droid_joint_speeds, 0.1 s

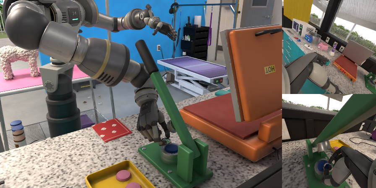R joints 96 58 -118 97 -141 80 -16, 599 -421 57, 52 -7 -85, -12 -99 0, 12, tips 15 21 91, 14 55 92, 5 37 55, -8 35 49, -18 35 44. L joints 32 74 -23 126 81 -36 76, 510 186 259, 10 -88 -46, -98 -15 9, 81, tips 13 10 103, 18 -89 104, 3 -90 105, -11 -90 102, -24 -88 86. Torso joints 282. Camera 657 -944 390, -22 91 -36, 97 22 -2

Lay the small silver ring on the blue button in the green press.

[-0.04, -0.08, 0.02, -0.21, 0.03, -0.11, -0.08, 1.00, 0.000, 0.000, 0.000, 0.000, 0.000, 0.000, 0.000, 0.000, 0.000, 0.000, 0.000, 0.000, 0.000, 0.000, 0.000, -0.01, 0.00, 0.00, -0.01, 0.02, 0.01, -0.02, 0.00, 0.000, 0.000, 0.000, 0.000, 0.000, 0.000, 0.000, 0.000, 0.000, 0.000, 0.000, 0.000, 0.000, 0.000, 0.000, 0.000]
